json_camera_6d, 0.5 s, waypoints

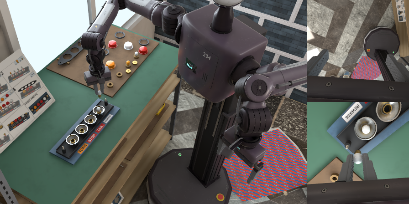R -251 -50 1562, -5 68 74, -91 28 -32, 16. L 240 183 987, -5 68 74, -61 -61 51, 110. Base. Camera 1247, 5 -68 -74
{"right": {"position": [-0.251, -0.050, 1.562], "rotation": [0.419, 0.682, -0.600, -0.907, 0.279, -0.316], "gripper": 0.016}, "left": {"position": [0.240, 0.183, 0.987], "rotation": [-0.792, 0.422, -0.441, -0.608, -0.605, 0.514], "gripper": 0.110}, "base": [0.000, 0.000, 0.000]}

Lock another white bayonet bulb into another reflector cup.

{"right": {"position": [-0.285, 0.041, 1.512], "rotation": [0.597, 0.610, -0.521, -0.800, 0.413, -0.434], "gripper": 0.008}, "left": {"position": [0.240, 0.185, 0.987], "rotation": [-0.792, 0.421, -0.441, -0.608, -0.606, 0.512], "gripper": 0.110}, "base": [0.000, 0.000, 0.000]}
